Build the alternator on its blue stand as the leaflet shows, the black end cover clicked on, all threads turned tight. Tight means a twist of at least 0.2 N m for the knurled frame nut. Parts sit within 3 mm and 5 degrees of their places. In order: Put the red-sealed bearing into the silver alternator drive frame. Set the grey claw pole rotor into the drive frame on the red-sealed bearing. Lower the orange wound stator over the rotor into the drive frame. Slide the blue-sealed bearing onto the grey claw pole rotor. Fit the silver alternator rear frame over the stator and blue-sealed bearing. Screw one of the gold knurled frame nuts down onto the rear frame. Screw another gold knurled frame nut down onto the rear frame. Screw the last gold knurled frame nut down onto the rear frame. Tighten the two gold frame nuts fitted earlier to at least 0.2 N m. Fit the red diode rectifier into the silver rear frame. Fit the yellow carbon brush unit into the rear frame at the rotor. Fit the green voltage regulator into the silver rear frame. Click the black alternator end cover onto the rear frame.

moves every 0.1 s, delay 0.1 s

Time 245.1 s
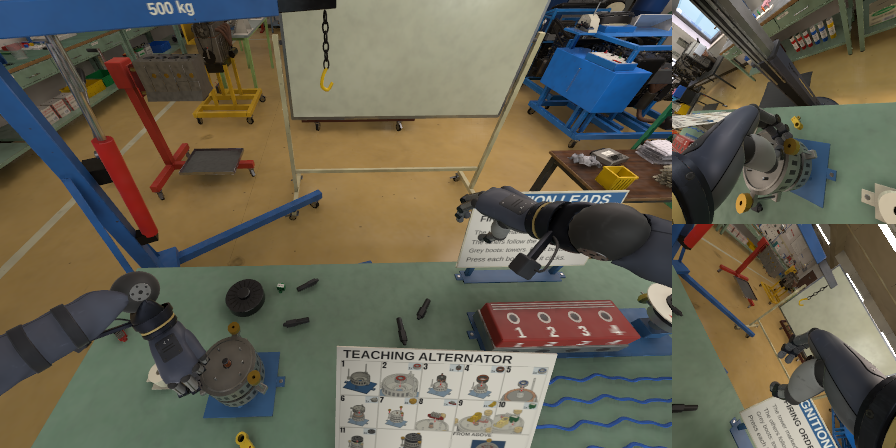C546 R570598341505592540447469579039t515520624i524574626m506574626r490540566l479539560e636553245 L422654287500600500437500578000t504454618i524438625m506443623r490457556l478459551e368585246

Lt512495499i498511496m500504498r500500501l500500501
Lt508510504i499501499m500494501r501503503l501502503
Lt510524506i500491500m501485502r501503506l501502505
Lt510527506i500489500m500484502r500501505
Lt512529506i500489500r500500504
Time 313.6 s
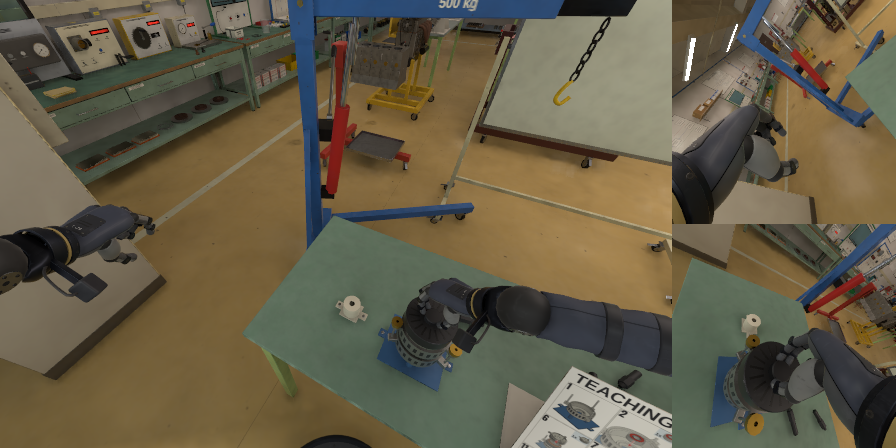C546 R555644315500600501448499585030t515524624i524568625m507570625r490543556l478542551e633569254 L403598332486592538466531411026t515482624i515425625m506456574r490460566l479461560e365580223

R500506500
R501506500
R501506500
R500505500
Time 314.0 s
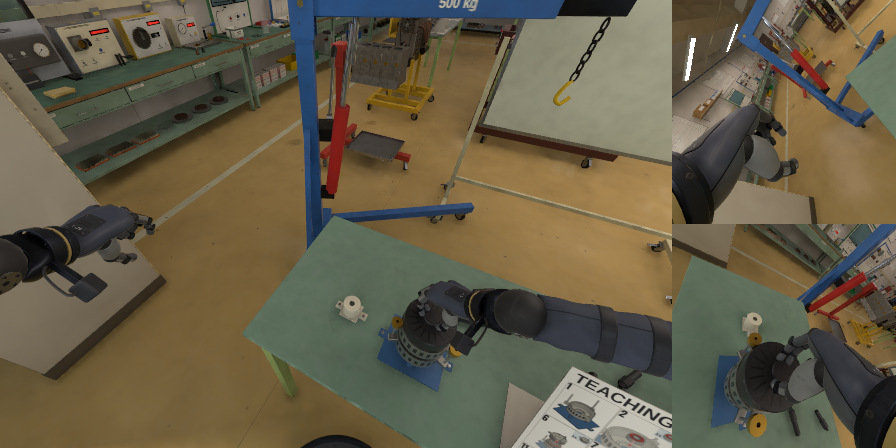C546 R555647315500600501448499585030t515524624i524568625m507570625r490543556l478542551e632570254 L403598332486592538466531411026t515482624i515425625m506456574r490460566l479461560e365580223

R500507500
R500509500
R500511500
R501513500
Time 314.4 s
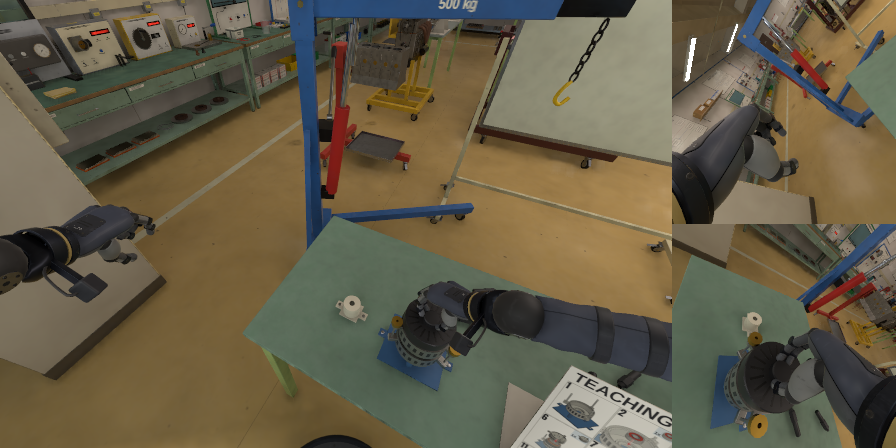C546 R555647315500600501448499585030t515523624i524567625m507569624r490543556l478542551e632571255 L403598332486592538466531411026t515482624i515425625m506456574r490460566l479461560e365580224

R501515500
R501500501
hold
R500502501
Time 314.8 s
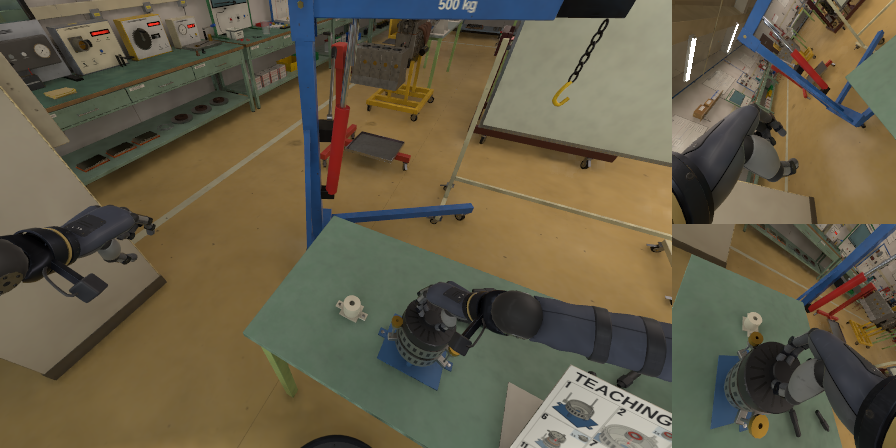C546 R555647315500600501448499586030t515524624i524567625m506569624r490543556l478542551e632571255 L404598332486591538466531411026t515482624i515425625m506456574r490460566l479461560e365580224

hold
hold
hold
R500501500
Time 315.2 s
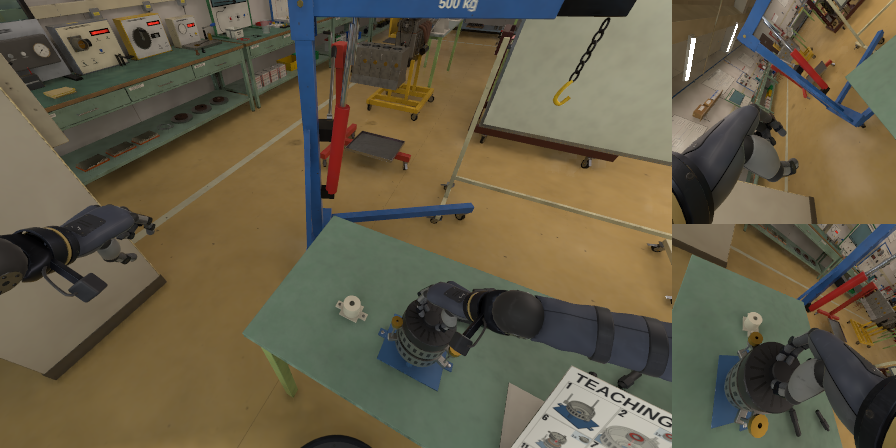C546 R555647315500600501448499585030t515523624i524567625m506569624r490543556l478542551e632571255 L403598332486592538466531411026t515482624i515425625m506456574r490460566l479461560e365580224

R501500500
R500498500
R500497500
hold
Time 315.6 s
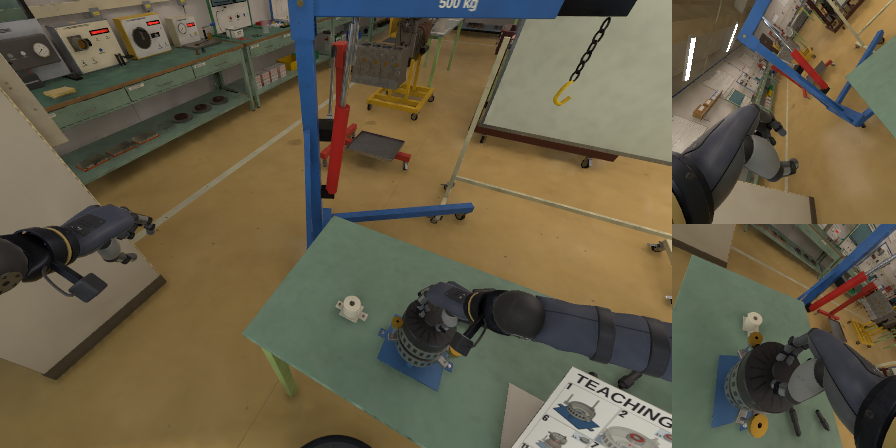C546 R555647315500600501448500585030t515523624i524567625m507569625r490543556l478542551e632571254 L403598332486592538466531411026t515482624i515425625m506456574r490460566l479461560e365580223

hold
R500500500t501513497i499495498m500493498
Rt500499500i500499500m500499500
R500497500t500499500i500501500m500501500
R500492500t500498500i500503500m500503500
